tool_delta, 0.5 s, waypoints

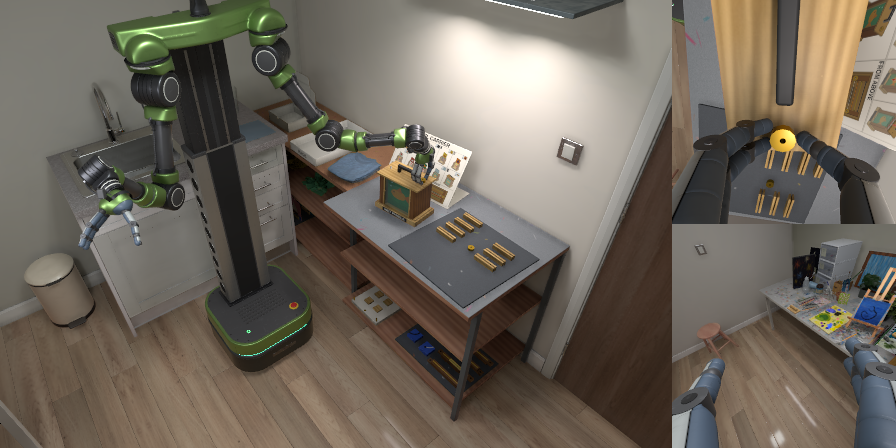R -652 832 985, 3 50 -86, -100 0 -3, 126, tips 0 -75 146, 12 74 147, -12 74 147. L 324 1122 1680, -1 100 -1, 75 1 67, 25, tips 0 22 145, 12 -20 146, -12 -20 147. Base. Camera 1331, -2 63 78, 100 4 0

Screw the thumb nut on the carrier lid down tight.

R500500500i500500500m500500500 L500500499498499391504t500501500i500498500m500497500 B500500500
